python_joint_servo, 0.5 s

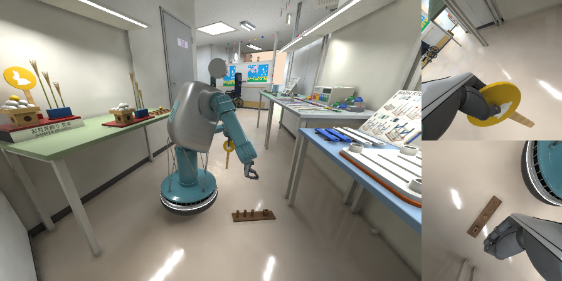R joints 35 49 -65 110 8 -66 -87, 447 -282 376, 77 -30 -57, -50 26 -82, 0, tips 14 41 123, 21 50 125, 4 49 125. L joints 15 2 -3 109 -17 -76 43, 493 262 406, -12 -11 -99, -78 -61 16, 3, tips 15 -37 124, 20 -55 126, 4 -56 125. Torso joints 18. Base. Camera -179 -1048 1036, 31 88 -37, 94 -34 -1
right.servo_j([0.607, 0.850, -1.131, 1.923, 0.139, -1.154, -1.527])
right.gripper.move(0.000)
right.move_thumb(0.014, 0.041, 0.123)
right.move_index(0.021, 0.050, 0.125)
right.move_middle(0.004, 0.049, 0.125)
left.servo_j([0.265, 0.039, -0.060, 1.905, -0.293, -1.330, 0.756])
left.gripper.move(0.003)
left.move_thumb(0.015, -0.037, 0.124)
left.move_index(0.020, -0.055, 0.126)
left.move_middle(0.004, -0.056, 0.125)
torso.move(0.018)
base.move(0.000, 0.000, 0.000)

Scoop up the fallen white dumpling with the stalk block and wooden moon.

right.servo_j([0.607, 0.850, -1.131, 1.921, 0.138, -1.153, -1.527])
right.move_thumb(0.015, 0.044, 0.122)
right.move_index(0.021, 0.048, 0.124)
left.servo_j([0.529, 0.148, -0.528, 1.858, -0.207, -1.433, 0.777])
left.gripper.move(0.000)
left.move_thumb(0.018, -0.058, 0.116)
left.move_index(0.020, -0.040, 0.119)
left.move_middle(0.004, -0.050, 0.123)
